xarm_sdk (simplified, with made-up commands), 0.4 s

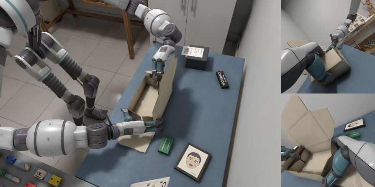R 697 -222 29, -5 88 -46, 100 3 -6, 119, tips 21 -40 135, 30 150 139, 7 148 143. L 693 -12 67, 12 -58 -81, 3 82 -58, 36, tips 21 -18 153, 21 -95 154, 9 -54 93. Base. Camera 973 -712 881, -31 55 -78, 91 40 -8
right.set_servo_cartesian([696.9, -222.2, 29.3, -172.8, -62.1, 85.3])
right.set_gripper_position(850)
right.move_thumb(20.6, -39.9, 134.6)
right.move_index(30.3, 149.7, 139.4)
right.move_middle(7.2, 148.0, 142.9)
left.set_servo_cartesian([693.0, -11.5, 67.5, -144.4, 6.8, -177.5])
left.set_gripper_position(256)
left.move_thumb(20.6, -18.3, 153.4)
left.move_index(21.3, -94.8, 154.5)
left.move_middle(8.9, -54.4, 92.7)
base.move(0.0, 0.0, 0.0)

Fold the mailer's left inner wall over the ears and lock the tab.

right.set_servo_cartesian([698.1, -219.8, 28.6, -172.9, -62.0, 84.7])
right.move_thumb(21.5, -28.8, 142.9)
right.move_index(29.3, 148.7, 139.4)
right.move_middle(6.2, 146.7, 143.0)
left.set_servo_cartesian([692.2, -25.2, 59.6, -157.6, 6.5, -177.2])
left.set_gripper_position(132)
left.move_thumb(24.7, -48.1, 148.2)
left.move_index(23.2, -82.4, 154.0)
left.move_middle(7.9, -54.4, 93.7)
base.move(-0.1, 0.0, 0.0)
